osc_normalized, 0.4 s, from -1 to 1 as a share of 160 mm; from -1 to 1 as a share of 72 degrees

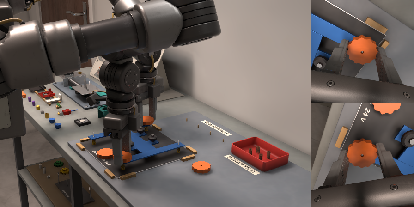R 367 -102 915, 0 0 -100, 67 74 0, 46. L 512 91 915, 0 0 -100, 91 41 0, 46. Camera 15 -1104 1456, 38 86 -36, 91 -41 -1

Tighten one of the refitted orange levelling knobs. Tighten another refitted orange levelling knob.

[-0.002, 0.001, 0.000, 0.000, 0.000, -0.639, 0.32, -0.004, -0.002, -0.001, 0.000, 0.000, -0.639, 0.31]
